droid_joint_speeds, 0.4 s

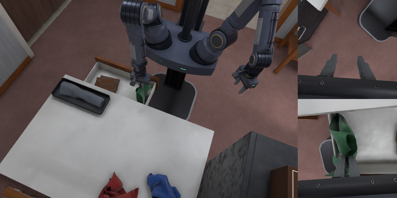R joints -19 54 -19 130 -61 0 68, 320 -144 824, 0 8 -100, 0 -100 -8, 5. L joints 60 -8 26 132 -19 44 -77, 244 364 1023, 0 0 -100, -82 -57 0, 45. Torso joints 589. Base. Camera 959 98 1940, -45 -13 -88, -36 93 5

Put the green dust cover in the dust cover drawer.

[0.16, 0.20, -0.22, -0.07, -0.30, -0.41, 0.06, 0.94, 0.00, 0.00, 0.00, 0.00, 0.00, 0.00, 0.00, 0.59, 0.001, 0.000, 0.000, 0.000]
